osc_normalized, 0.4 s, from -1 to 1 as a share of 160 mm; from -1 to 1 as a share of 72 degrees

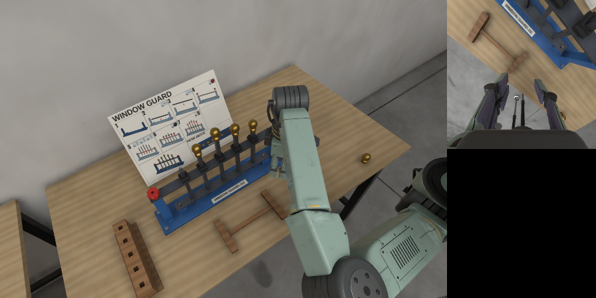R 581 69 226, 1 1 -100, 39 -92 -1, 50. Base. Camera 398 462 874, 43 -42 -80, -78 -62 -9

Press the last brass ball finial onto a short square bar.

[-0.285, -0.509, -0.199, -0.006, -0.002, 0.060, 0.17, 0.000, 0.000, 0.000]
